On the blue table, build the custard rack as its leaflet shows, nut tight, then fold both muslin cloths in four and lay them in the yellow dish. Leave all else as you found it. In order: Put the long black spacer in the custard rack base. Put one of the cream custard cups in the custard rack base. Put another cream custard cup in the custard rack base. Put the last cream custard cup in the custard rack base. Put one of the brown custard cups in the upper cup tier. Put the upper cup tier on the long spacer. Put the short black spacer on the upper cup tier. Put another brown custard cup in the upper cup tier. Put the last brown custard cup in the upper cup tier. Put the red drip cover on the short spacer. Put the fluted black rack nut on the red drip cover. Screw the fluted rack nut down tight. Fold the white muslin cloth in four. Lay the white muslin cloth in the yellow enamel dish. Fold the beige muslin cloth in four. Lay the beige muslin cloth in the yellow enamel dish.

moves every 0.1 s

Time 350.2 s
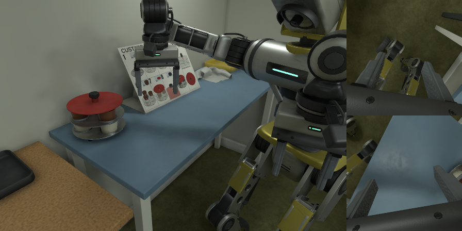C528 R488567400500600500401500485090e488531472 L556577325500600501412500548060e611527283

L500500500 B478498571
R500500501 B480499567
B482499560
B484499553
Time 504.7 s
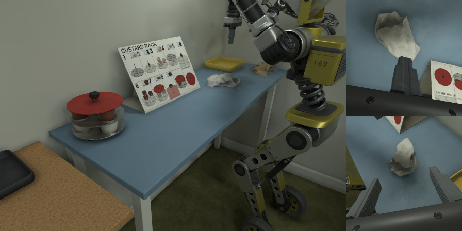C528 R620552598432565466456500590079e721542595 L577560563500600499435499424000e556493495

L496477502e506495497
L496476502e505496498
L496476502
L496477502
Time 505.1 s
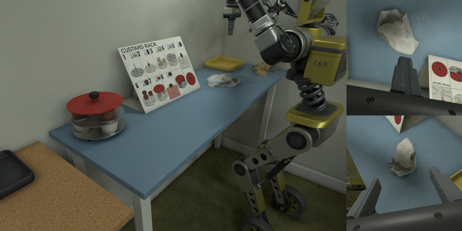C528 R619552598432565466456500590079e721542595 L575549564500600499435499424000e558492494

L496480502
L497482502
L498487501
L499491501
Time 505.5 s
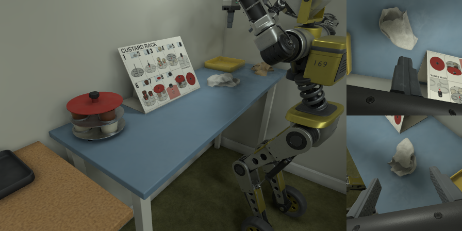C528 R619552598432565466456500590079e721542595 L574541565500600499435499424000e559491494

hold
L500499500
hold
hold
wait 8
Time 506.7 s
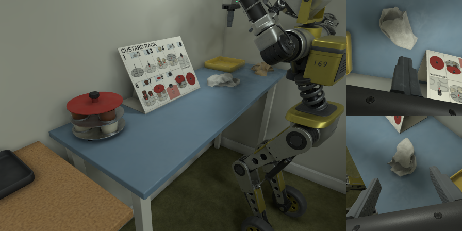C528 R619552598432565466456500590079e721542595 L573540565500600499435499424000e560491494

L501509499500500500510
L503519498
L505528498
L506533497500500500506
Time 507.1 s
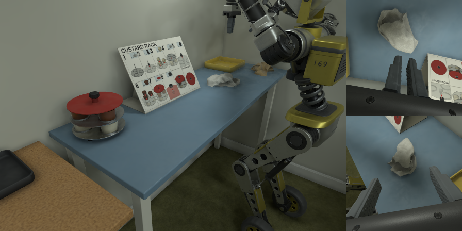C528 R619552598432565466455500590079e721542595 L575548564500600499435499424010e558492494

L506535496e496503500
L506536496501500500506e497503502
L507536497e496504504
L506536497500500500506e496506506
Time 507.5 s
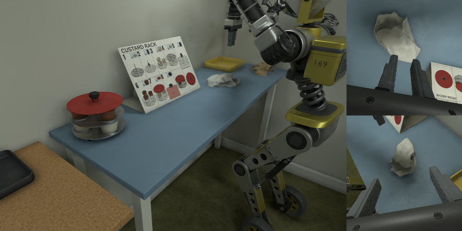C528 R619551598432565466455500590079e721542595 L578566562500600500435500424028e556493495

L507535496e498507507
L507535496500500500507e498507508
L506535496e499507510
L506536497500500499506e500508511
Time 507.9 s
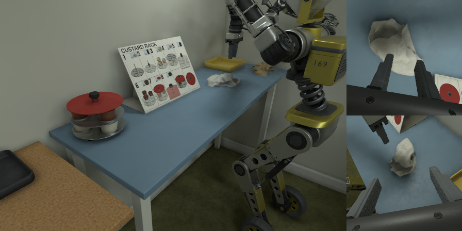C528 R619551598432565466455500590079e721542595 L581581560500600499435499424041e555496499

L507536497e501509512
L506535497501500500505e501509513
L506535496
L505536496
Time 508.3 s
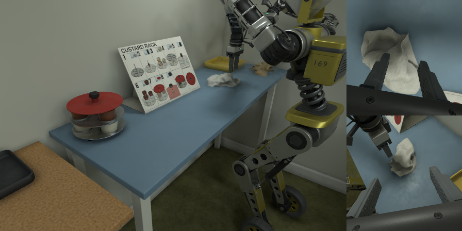C528 R619551598432565466455500590079e721542595 L583595559500600500435500424046e556501505

L505536498
L504535498
L503532499
L502527499
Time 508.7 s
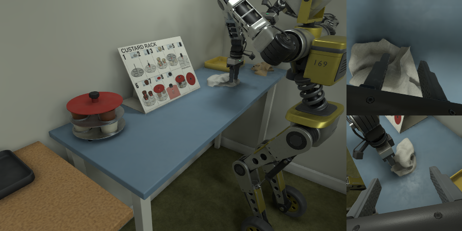C528 R619552598432565466456500590079e721542595 L585612558500600500435500424046e558507513

L500521500
L500514500
L500507500
hold
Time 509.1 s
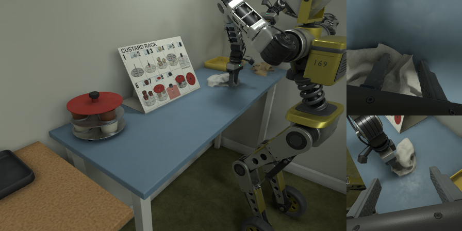C528 R619552598432565466456500590079e721542595 L585618558500600500435500424046e559510516

hold
hold
L500500500500500500492
hold
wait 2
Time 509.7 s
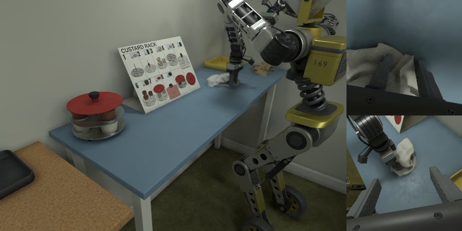C528 R619552598432565466456500590079e721542595 L585618558500600500435500424038e559510516

L500500500500500500493
hold
hold
hold
L500500500500500500492
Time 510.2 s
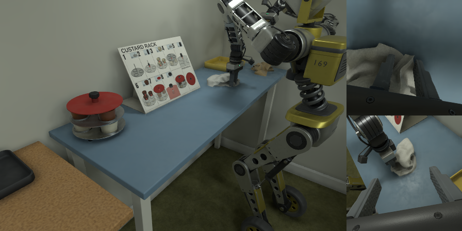C528 R619552598432565466456500590079e721542595 L585618558500600500435500424031e559510516

hold
hold
hold
L500500500500500500492
hold
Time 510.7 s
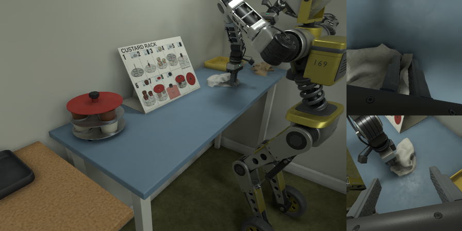C528 R619552598432565466455500590079e721542595 L585618558500600500435500424015e559510516

hold
hold
L500500500500500500494
hold
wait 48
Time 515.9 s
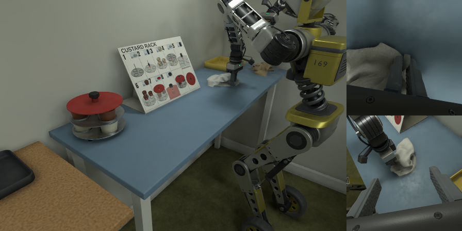C528 R619552598432565466456500590079e721542595 L585618558500600500435500424008e559510516

L500500500500500500495
hold
hold
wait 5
L499493501
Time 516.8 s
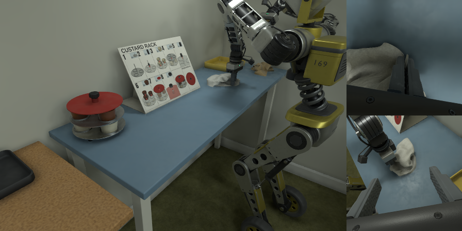C528 R619552598432565466456500590079e721542595 L585618558500600500435500424003e559510516

L499486502
L498480502
L498476502
L497474502499500500500
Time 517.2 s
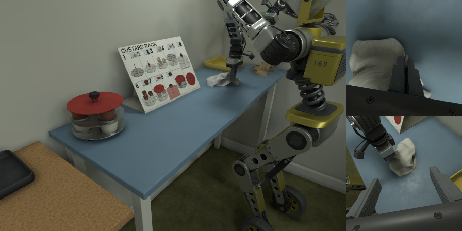C528 R620552598432564466455500590079e721542595 L584611559500600500435500424003e557507512

L497474503
L497474503
L497474503
L497474503
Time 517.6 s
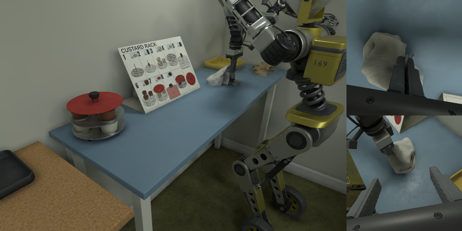C528 R619552598432564466455500590079e721542595 L583598560500600500435500424003e556502507

L497475502
L497475502
L496475502
L496474502
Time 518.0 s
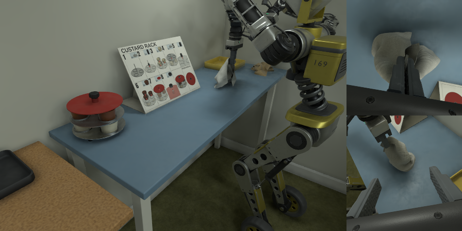C528 R619552598432564466455500590079e721542595 L582586561500600500435500424003e555499502

L495474503
L495474503
L496475502
L496475502
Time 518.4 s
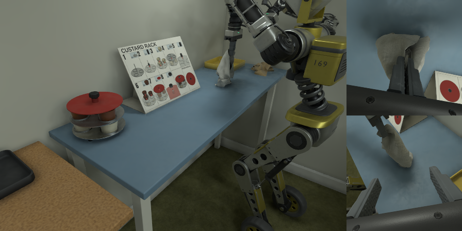C528 R619552598432565466455500590079e721542595 L579575562500600500435500424003e555496499

L496474502
L495475502
L496475502e505493495
L496474502
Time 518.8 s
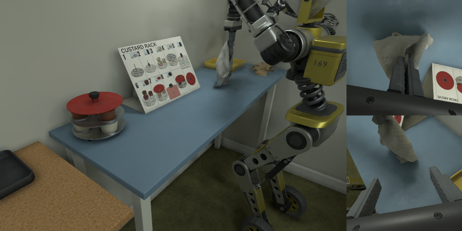C528 R619552598432565466455500590079e721542595 L578563563500600500435500424003e556494496

L496474502
L495475502
L495475502
L496475502
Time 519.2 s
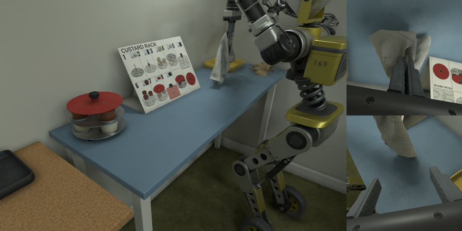C528 R619552598432565466455500590079e721542595 L576553564500600500435500424003e557492494

L496475502
L496477502
L496480502
L498485502
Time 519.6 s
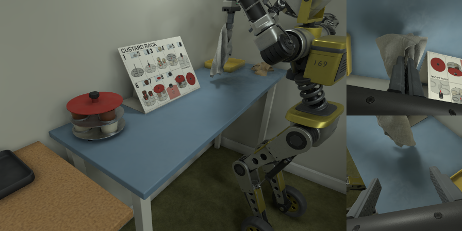C528 R619552598432565466456500590079e721542595 L574542565500600500435500424003e559491494

L499490501
hold
hold
hold
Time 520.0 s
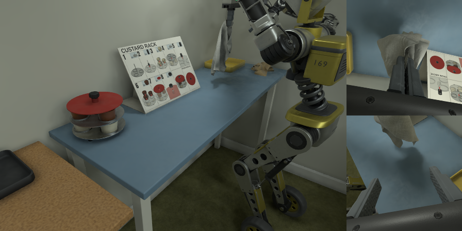C528 R619552598432565466456500590079e721542595 L574539565500600500435500424003e560491495

hold
hold
hold
hold
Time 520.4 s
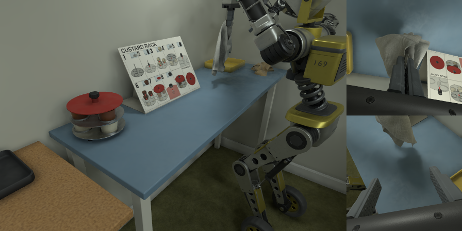C528 R619552598432565466456500590079e721542595 L574539565500600500435500424003e560491495

hold
hold
hold
hold
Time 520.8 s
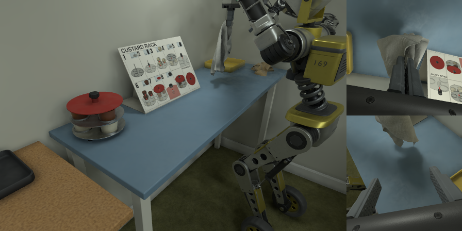C528 R619552598432565466456500590079e721542595 L574539565500600499435500424003e560491495

hold
hold
hold
hold
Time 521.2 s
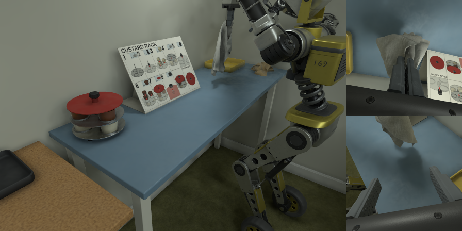C528 R619552598432565466455500590079e721542595 L574539565500600499435500424003e560491495

hold
hold
hold
hold
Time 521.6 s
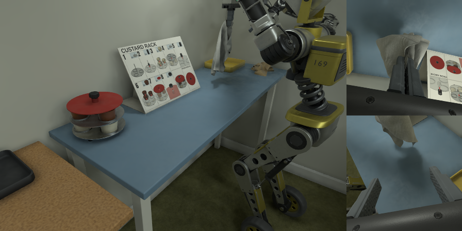C528 R619552598432565466455500590079e721542595 L574539565500600500435500424003e560491495

hold
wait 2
L498501507
L497503514
L496505520
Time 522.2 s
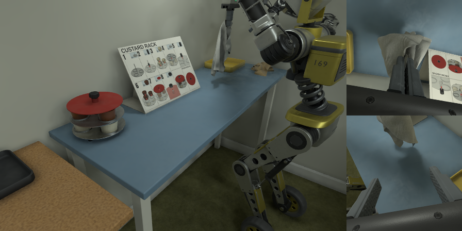C528 R619552598432565466456500590079e721542595 L573540568500600499435500424003e560492498

L495505523
L495505525
L495506525
L496508524
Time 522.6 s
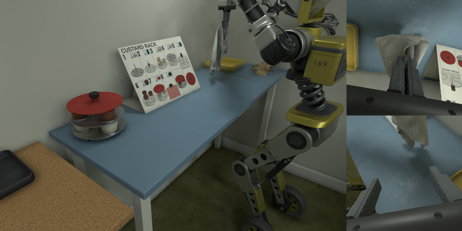C528 R619552598432565466456500590079e721542595 L571542579500600499435500424003e564498508

L497511522501500500500
L500517517
L504522510
L507523502
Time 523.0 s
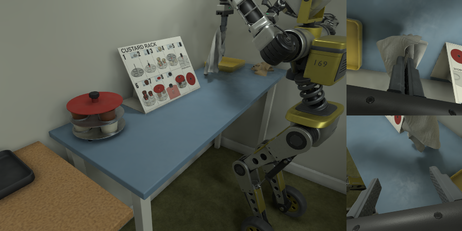C528 R619552598432565466456500590079e721542595 L571549586500600500435500424003e566503515

L508524497e497497495
L509523494e497496494
L510522493
L511522493
